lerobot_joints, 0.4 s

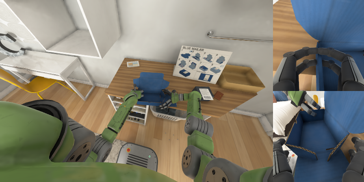R joints 13 18 39 18 100 -116 22, 567 -115 30, 0 91 -41, 100 -2 -3, 126, tips 19 -92 135, 18 92 135, -18 92 135, -18 -92 135. L joints -12 -41 71 64 4 -54 128, 576 94 51, 76 -1 -65, 7 -99 11, 0, tips 19 5 127, 18 -7 128, -18 -10 131, -18 12 129. Torso joints 707. Base. Camera 102 -32 729, 57 17 -80, 24 -97 -3
{"right_j1.pos": 13.3, "right_j2.pos": 18.2, "right_j3.pos": 39.1, "right_j4.pos": 17.9, "right_j5.pos": 100.0, "right_j6.pos": -116.3, "right_j7.pos": 21.6, "right_grip.pos": 100, "right_thumb_x.pos": 18.5, "right_thumb_y.pos": -92.1, "right_thumb_z.pos": 134.7, "right_index_x.pos": 18.4, "right_index_y.pos": 91.8, "right_index_z.pos": 134.6, "right_middle_x.pos": -18.4, "right_middle_y.pos": 91.7, "right_middle_z.pos": 135.0, "right_ring_x.pos": -18.4, "right_ring_y.pos": -91.9, "right_ring_z.pos": 134.6, "left_j1.pos": -12.4, "left_j2.pos": -41.0, "left_j3.pos": 71.3, "left_j4.pos": 64.1, "left_j5.pos": 4.0, "left_j6.pos": -53.6, "left_j7.pos": 128.1, "left_grip.pos": 0, "left_thumb_x.pos": 18.7, "left_thumb_y.pos": 4.7, "left_thumb_z.pos": 126.7, "left_index_x.pos": 18.4, "left_index_y.pos": -7.2, "left_index_z.pos": 128.4, "left_middle_x.pos": -18.4, "left_middle_y.pos": -10.0, "left_middle_z.pos": 131.0, "left_ring_x.pos": -18.4, "left_ring_y.pos": 11.6, "left_ring_z.pos": 129.4, "t1.pos": 707.3, "forward.pos": 0.0, "left.pos": 0.0, "turn_left.pos": 0.0}

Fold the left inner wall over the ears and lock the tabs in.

{"right_j1.pos": 13.3, "right_j2.pos": 18.0, "right_j3.pos": 39.3, "right_j4.pos": 17.9, "right_j5.pos": 100.0, "right_j6.pos": -116.3, "right_j7.pos": 21.7, "right_grip.pos": 100, "right_thumb_x.pos": 18.6, "right_thumb_y.pos": -92.3, "right_thumb_z.pos": 134.3, "right_index_x.pos": 18.4, "right_index_y.pos": 91.2, "right_index_z.pos": 135.2, "right_middle_x.pos": -18.4, "right_middle_y.pos": 92.0, "right_middle_z.pos": 134.9, "right_ring_x.pos": -18.4, "right_ring_y.pos": -91.9, "right_ring_z.pos": 134.6, "left_j1.pos": -12.4, "left_j2.pos": -41.0, "left_j3.pos": 71.4, "left_j4.pos": 64.1, "left_j5.pos": 4.4, "left_j6.pos": -54.4, "left_j7.pos": 128.5, "left_grip.pos": 13, "left_thumb_x.pos": 18.7, "left_thumb_y.pos": 17.0, "left_thumb_z.pos": 130.9, "left_index_x.pos": 18.4, "left_index_y.pos": -15.2, "left_index_z.pos": 130.5, "left_middle_x.pos": -18.4, "left_middle_y.pos": -16.8, "left_middle_z.pos": 130.6, "left_ring_x.pos": -18.4, "left_ring_y.pos": 17.0, "left_ring_z.pos": 130.6, "t1.pos": 707.6, "forward.pos": -0.1, "left.pos": -0.1, "turn_left.pos": 0.0}
